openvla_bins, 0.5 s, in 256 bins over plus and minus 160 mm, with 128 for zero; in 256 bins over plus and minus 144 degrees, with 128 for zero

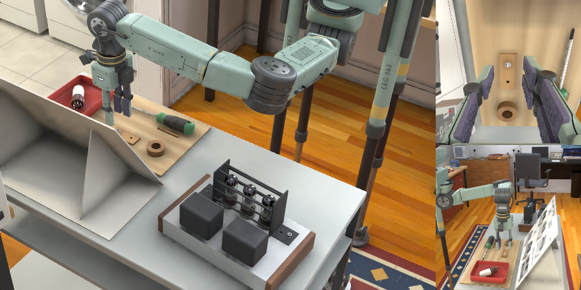R -237 -75 1556, -4 76 65, 51 -54 66, 38. Base. Camera 1037, 4 -76 -65

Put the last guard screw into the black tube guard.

126 131 131 128 128 128 81 128 128 128
